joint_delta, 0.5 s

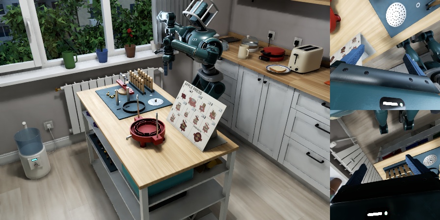R joints 127 48 -82 131 -47 99 -92, 249 -152 359, -1 0 -100, -1 100 0, 110. L joints 109 64 -90 103 -78 105 6, 429 324 296, 1 1 -100, -57 -82 -1, 110. Torso joints 378. Base. Camera 1002 2043 1000, -26 -83 -49, -95 31 -1

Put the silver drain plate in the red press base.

B502572377
